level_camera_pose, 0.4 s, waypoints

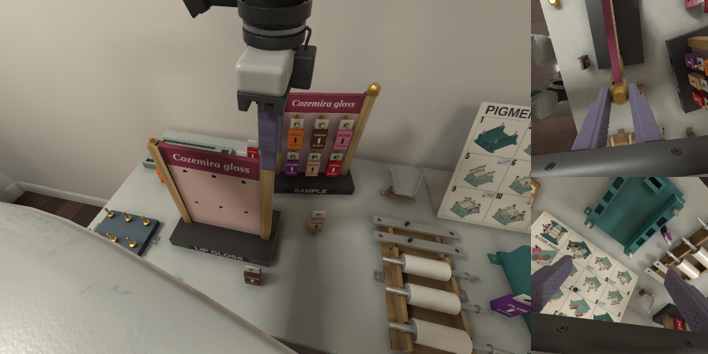R 630 227 86, -4 94 34, -95 7 -29, 128. L 9 255 270, 0 100 1, 22 -1 97, 25. Base. Head 28 49. Camera 557, 0 75 66, 100 0 0
R657557271496594534405507471128 L502564317500600501522499597025 B500500500 E500500

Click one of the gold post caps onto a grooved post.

R657557272496594534405507471128 L502568318500600500522500597000
